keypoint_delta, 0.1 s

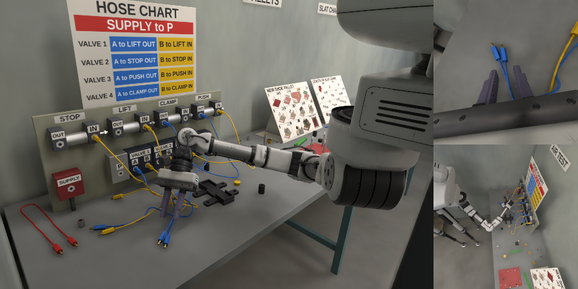R -120 460 639, -17 77 -62, -97 0 26, 27. Base. Camera 504, 1 36 93, 100 -2 0

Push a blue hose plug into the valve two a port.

R500519498499494493499494493 B500500500
